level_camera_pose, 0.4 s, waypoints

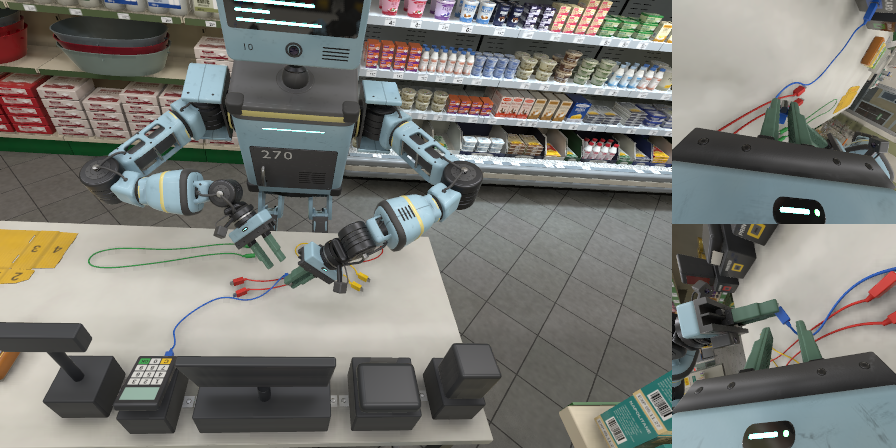R -94 700 598, 62 62 -48, -71 70 -3, 34. L -45 724 553, -70 71 -6, -71 -70 -7, 13. Base. Camera 1665, 6 68 73, 100 -9 0
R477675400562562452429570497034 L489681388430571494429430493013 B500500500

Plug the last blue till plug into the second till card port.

R480680396578549460437566459034 L488681388429571495430429496000
